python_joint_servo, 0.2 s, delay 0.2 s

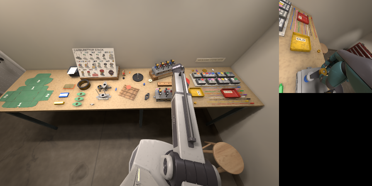R joints -10 87 169 -32 -106 118, 662 4 975, 0 1 -100, -37 -93 -1, 16, tips 15 31 122, 24 63 123, 5 62 122, -8 29 64, -17 31 56. Torso joints 709. Base. Camera 22 196 1678, 54 19 -82, 34 -94 0
arm.servo_j([-0.172, 1.520, 0.169, -0.557, -1.842, 2.055])
arm.gripper.move(0.016)
arm.move_thumb(0.015, 0.031, 0.122)
arm.move_index(0.024, 0.063, 0.123)
arm.move_middle(0.005, 0.062, 0.122)
arm.move_ring(-0.008, 0.029, 0.064)
arm.move_little(-0.017, 0.031, 0.056)
torso.move(0.709)
base.move(0.000, 0.000, 0.000)

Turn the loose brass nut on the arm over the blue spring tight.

arm.servo_j([-0.158, 1.520, 0.187, -0.509, -1.930, 2.193])
arm.gripper.move(0.001)
arm.move_thumb(0.018, 0.049, 0.115)
arm.move_index(0.022, 0.054, 0.120)
arm.move_middle(0.006, 0.055, 0.119)
arm.move_ring(-0.008, 0.029, 0.063)
arm.move_little(-0.016, 0.031, 0.057)
